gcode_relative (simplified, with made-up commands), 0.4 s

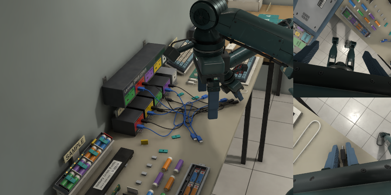R 169 -570 34, -46 -18 -87, -36 93 0, 20. L 454 102 466, 0 0 -100, 0 -100 0, 110. Base. Camera 602 806 915, -1 -85 -52, -100 6 -7

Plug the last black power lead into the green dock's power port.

T1 G91 G1 X-0.7 Y-0.2 Z-14.7
